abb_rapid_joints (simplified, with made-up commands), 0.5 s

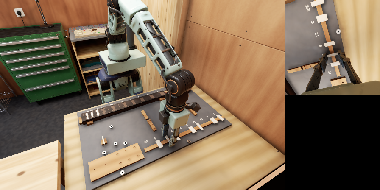R joints 13 52 21 79 -21 53 -75, 624 -8 43, 0 0 -100, 100 -5 0, 42. Torso joints 397. Base. Camera 879 -261 561, -69 35 -64, 46 89 -1
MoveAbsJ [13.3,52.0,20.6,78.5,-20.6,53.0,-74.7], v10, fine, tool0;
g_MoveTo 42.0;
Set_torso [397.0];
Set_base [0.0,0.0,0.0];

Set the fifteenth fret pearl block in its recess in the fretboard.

MoveAbsJ [19.4,42.8,21.8,90.0,-19.3,50.8,-77.6], v150, fine, tool0;
g_MoveTo 38.3;
Set_base [0.1,-0.1,0.0];
